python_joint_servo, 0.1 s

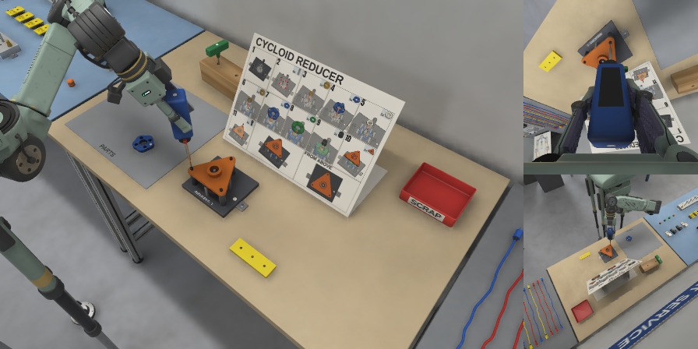R joints -21 116 51 118 -108 -100 -70, 508 -294 238, 36 -25 -90, 60 80 1, 41. Torso joints 585. Base. Camera 131 -858 831, 47 43 -77, 65 -76 -2
arm.servo_j([-0.375, 2.030, 0.886, 2.057, -1.881, -1.744, -1.217])
arm.gripper.move(0.041)
torso.move(0.585)
base.move(0.000, 0.000, 0.000)

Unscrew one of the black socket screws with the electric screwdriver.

arm.servo_j([-0.372, 2.038, 0.879, 2.043, -1.888, -1.752, -1.213])
arm.gripper.move(0.032)
